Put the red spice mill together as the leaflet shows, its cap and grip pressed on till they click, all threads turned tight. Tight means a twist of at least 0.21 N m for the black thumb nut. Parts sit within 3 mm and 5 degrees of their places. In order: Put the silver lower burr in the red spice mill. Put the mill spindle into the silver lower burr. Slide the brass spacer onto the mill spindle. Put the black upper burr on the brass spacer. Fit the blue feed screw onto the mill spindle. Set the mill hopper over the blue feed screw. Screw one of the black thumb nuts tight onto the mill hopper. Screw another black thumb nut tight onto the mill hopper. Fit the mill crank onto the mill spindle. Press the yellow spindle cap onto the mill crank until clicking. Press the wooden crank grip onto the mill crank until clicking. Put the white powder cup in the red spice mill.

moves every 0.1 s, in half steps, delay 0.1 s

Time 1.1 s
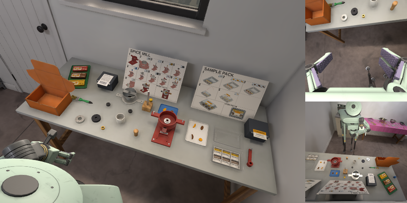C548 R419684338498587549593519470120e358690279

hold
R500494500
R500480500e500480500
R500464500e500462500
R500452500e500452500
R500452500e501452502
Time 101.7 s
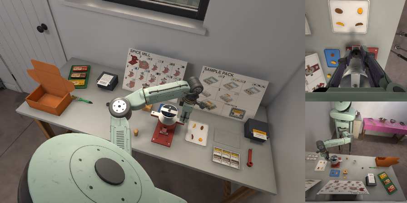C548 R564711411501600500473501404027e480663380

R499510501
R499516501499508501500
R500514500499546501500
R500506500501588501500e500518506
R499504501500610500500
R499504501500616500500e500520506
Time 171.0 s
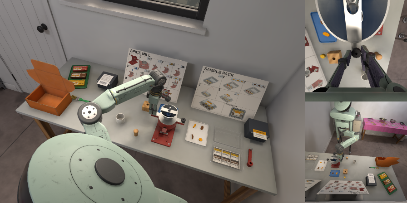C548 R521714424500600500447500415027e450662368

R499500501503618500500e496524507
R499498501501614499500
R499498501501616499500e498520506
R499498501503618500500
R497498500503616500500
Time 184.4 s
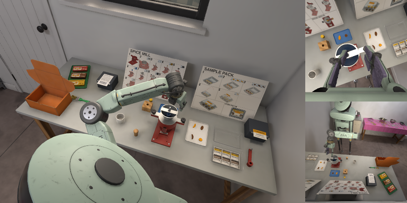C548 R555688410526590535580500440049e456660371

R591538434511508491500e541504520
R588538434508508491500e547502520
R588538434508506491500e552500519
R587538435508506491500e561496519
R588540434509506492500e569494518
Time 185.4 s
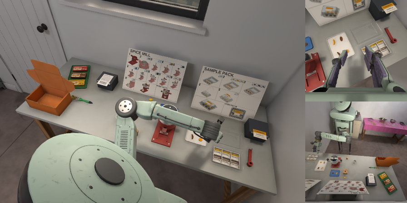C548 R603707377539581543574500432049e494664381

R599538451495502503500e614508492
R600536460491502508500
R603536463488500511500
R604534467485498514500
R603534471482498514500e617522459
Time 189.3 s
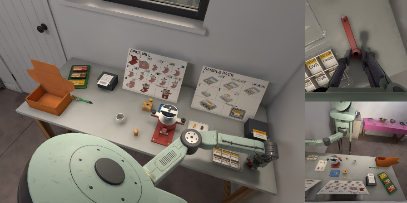C548 R660744361517597519574500433027e560686357

R494456498500502500500e499472501
R484428488500510500500e485456511
R469416478500518500500
R453414466500526500500
R441420458500530500500
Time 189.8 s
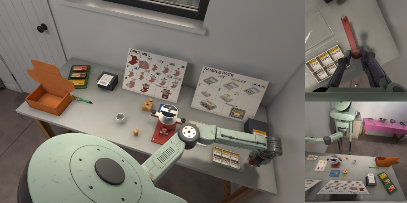C548 R654727357520597517566500425027e554677361

R432420453499534501500e445454535
R432422453499536501500
R435422453500536503500
R435422453500534503500
R433420452499536501500
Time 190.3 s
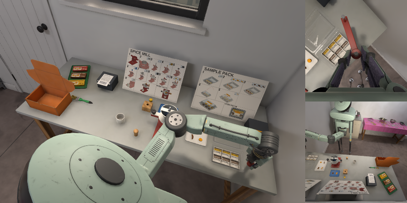C548 R639709346524597511543500410027e542669368

R433422452499536501500e460468512
R433420452499536501500e461464508
R433422452500534500500e466468505
R436424454500534500500e472474505
R442432460500532503500e477478501
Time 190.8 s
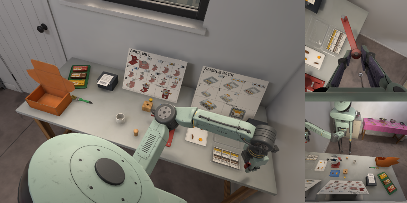C548 R620687332526596503510500400027e530659371

R454444467499526501500e484482500
R467462476500518500500
R484478488
hold
hold
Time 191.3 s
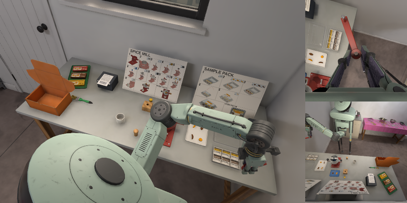C548 R613678327526597499496500400027e528656371

R500500500
B501500500
B504503500
B509507500
B515513500
B522518500
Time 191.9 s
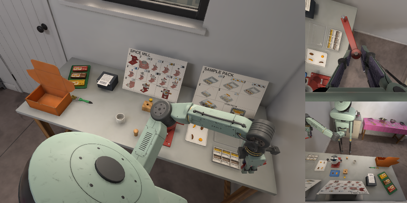C548 R612678329526597499496500400027e526656375

B528524499
B534528499
B538532500
B543535500
B545538499
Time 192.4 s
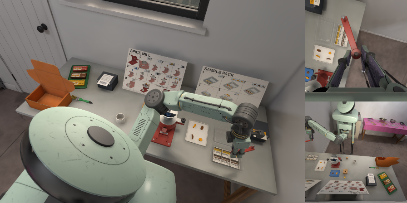C548 R604678349526597499496500400027e517656397

B548540499
B551543499
B553544500
B553544500
B554545499
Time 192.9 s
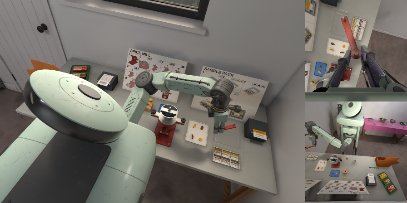C548 R591678380526597499496500400027e504656429

B552543499
B550542499
B547539500
B544536500
B539533499
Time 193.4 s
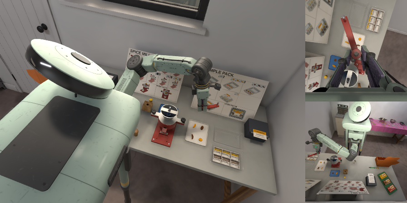C548 R578678412526597499496500400027e492657459

B535530499
B530525499
B524520500
B518515500
B512510500
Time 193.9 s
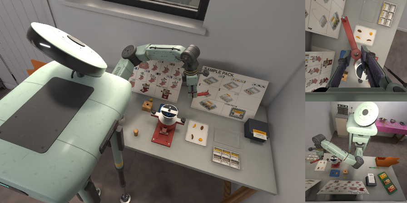C548 R570678431526597499496500400027e485657477

hold
hold
hold
hold
hold
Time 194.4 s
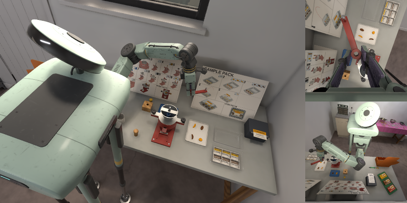C548 R569678433526597499495500400027e484656478

hold
hold
R480504493500510500500
R461510484500522500500
R442516479500532500500
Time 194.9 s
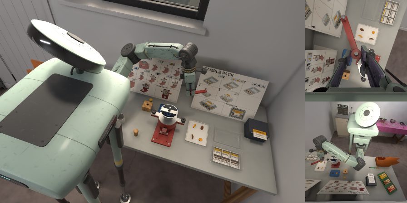C548 R566679432526597498491500400027e482658480

R436518476500536500500e469530523
R433522473500536500500e469532523
R431522472499538502500e473534522
R430522474499538502500e474536520
R432520475499536502500e477536517
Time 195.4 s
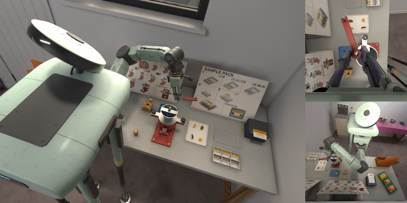C548 R551684426525596491463501407027e476665485

R442518479499532502500e484532512
R455514482499526502500
R477508490
R493502496500504500500
hold
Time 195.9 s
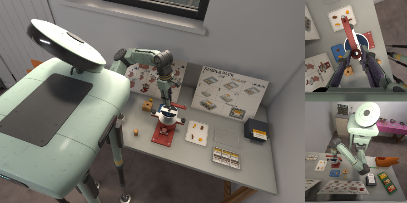C548 R538688421521596485442500419027e471673488

hold
hold
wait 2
R511506491
R519512482
R517520483
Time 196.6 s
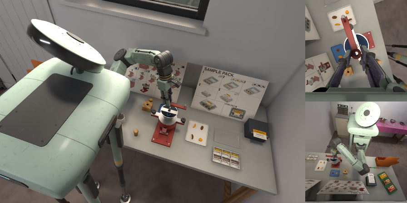C548 R540689420521597485441500419027e474673488

R511524491500500500500
R505524497
R501518498e496506502
R500516500
R500512500
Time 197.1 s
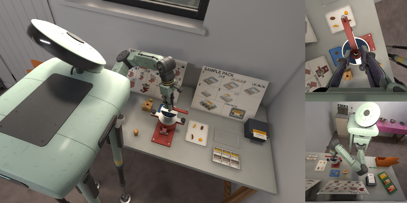C548 R542694418521597485441500419027e475675488

R500508500
hold
hold
hold
hold
R500508500
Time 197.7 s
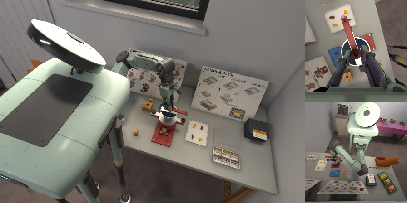C548 R542696418521597485441500419027e475676488

R500518500
R500522500
R500516500
hold
R500502500
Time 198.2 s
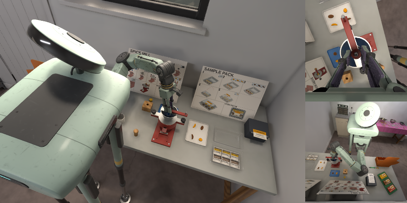C548 R542700418521597485441500419027e474678489

hold
hold
R500502500500500500515
hold
hold
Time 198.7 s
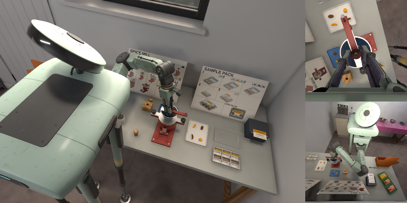C548 R542700418521597485441500419034e474679489

hold
hold
hold
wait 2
R500478500
R500456500500500500503e504468493
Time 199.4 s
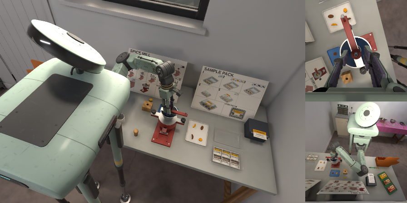C548 R542699418521597485441500419042e474678488

R508434507497494497500e499458492
R515424513495488493500
R527428524493480486500
R533440529492474482500
R529456536490468484500e472488505
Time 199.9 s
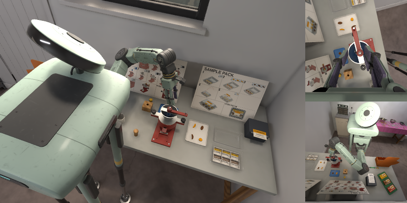C548 R546682422529594484450500413045e474671487

R518474540492466488500e465490507
R506494542492464493500e461498508
R497510543494464498500e461502508
R489522543495464503500
R483528544495462506500
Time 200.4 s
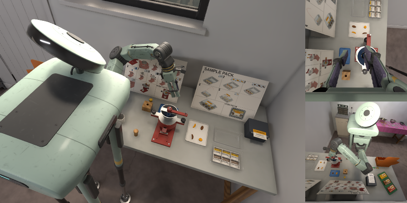C548 R548680433540591490483496402045e463669489

R479534543495464509500
R476538543496464510500
R475542541496466510500e459504504
R472546542495466512500
R472546542495466512500
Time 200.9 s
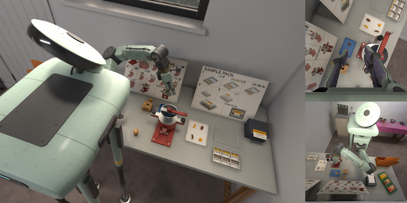C548 R542690444534594497515492401045e453672491

R470548540494464513500
R470548540495464514500
R469548542495464514500e465506501
R469548542495466512500e462504498
R469548542495466512500
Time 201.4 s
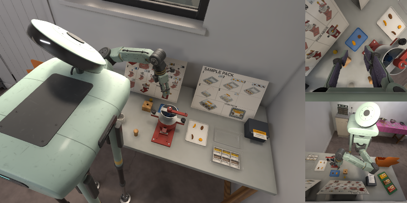C548 R534703455523597502547491412045e443674491

R470548540497466513500
R469550542495464514500
R469550542495464514500
R469550542495464512500
R470550540495464512500e474506496
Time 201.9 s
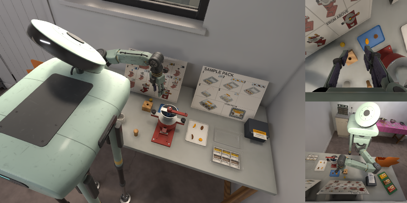C548 R527715465512599503570494429045e438677491

R470550540494466513500
R470554540497466513500
R471558536496470510500
R483554522499480507500
R493544508499492504500
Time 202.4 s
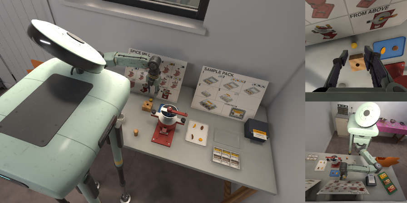C548 R519730475501600500589500454045e430683491

R500524500
R500508500
hold
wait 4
R499516502e492502501
R497532503
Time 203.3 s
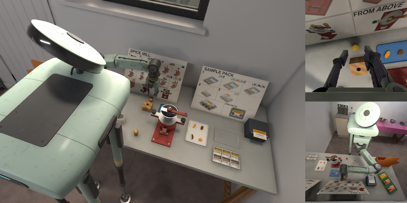C548 R519734475500600500589500454045e430684491

R495546503500498500500
R497548503
R499540502
R500528500
R500514500
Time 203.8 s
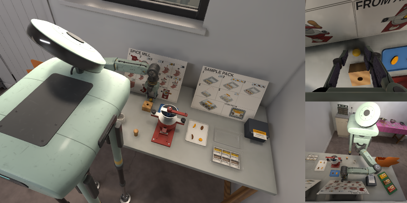C548 R518744476500600500589500455045e429690491

hold
hold
R500500500500500500468
hold
hold
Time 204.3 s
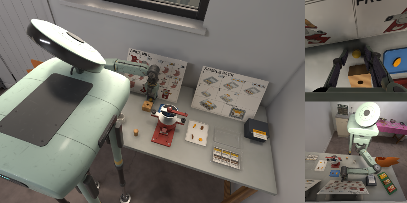C548 R518746476500600500589500455042e429691491

hold
hold
hold
hold
hold
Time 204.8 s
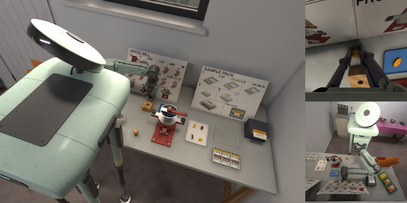C548 R518746476500600500589500455022e429691491

hold
hold
R501478498
R501452496500502500500e503470500
R506426484500506500500e513458501
R512410471500512500500e523452501
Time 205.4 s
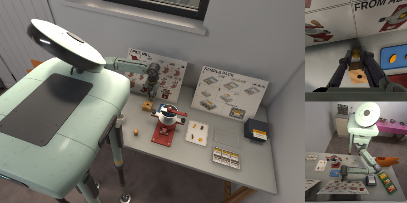C548 R518737474500600500589500454022e430685491

R518406458500518500500e537448500
R522406447499524502500e538428496
R524406442499526502500e540414490
R526406440500524500500e545426488
R527406439500524500500e549442490
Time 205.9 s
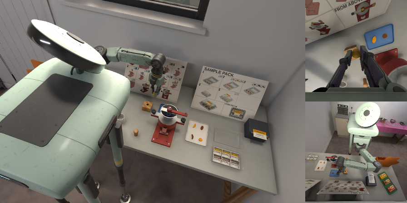C548 R524712461500600501578500437022e440667489

R526410440499526502500e553450488
R526412440499526502500e556452485
R525416437499526502500e557456483
R525426432500528500500e561460482
R529436424500532500500e567464478
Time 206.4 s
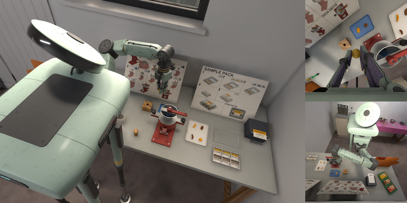C548 R531689444500600500560500420022e455655485

R529460421500534500500e569474478
R528482416499536502500e578496483
R527508415500536500500e581510486
R524526420498536499500e573514486
R520528435498530499500
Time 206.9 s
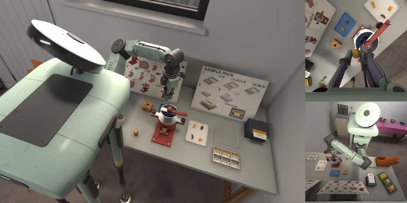C548 R538686423500600501533501405022e474653480

R512522452498520499500
R507512474500510500500
hold
hold
hold
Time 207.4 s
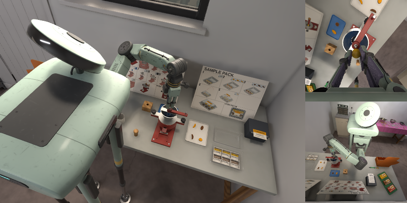C548 R540689417500600501523501403022e480654479

hold
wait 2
R510510504
R518520507497500500500
R516526506
R506522502
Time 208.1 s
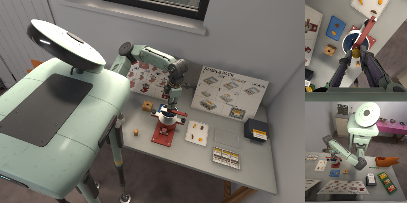C548 R542693418499600499523499403022e481656480

R500516500501500498500e496502502
R500512500e496500502
R500510500e499502502
R500508500e499502502
hold
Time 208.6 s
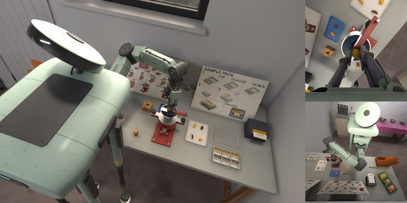C548 R543695418500600500523500403022e481657480

hold
R500510500
R500516500
R500522500
R500526500
hold
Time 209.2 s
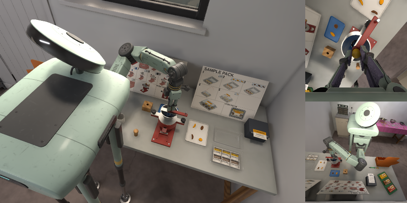C548 R543696418501600500524500403023e481658480

hold
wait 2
R500516500
R502510501
R502504501
R502500501
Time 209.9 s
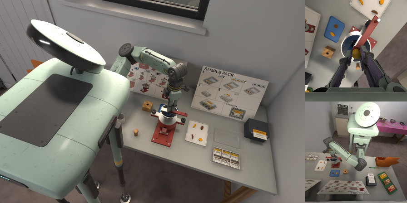C548 R543696418501600500524500403022e481658480

R500498500
hold
hold
hold
R500498500500500500514
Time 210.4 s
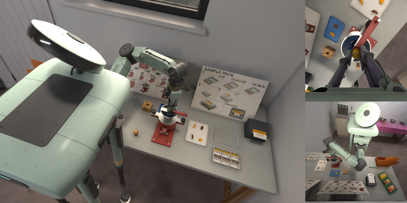C548 R543696418500600500523500403022e481658480

hold
hold
hold
hold
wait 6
R500488500
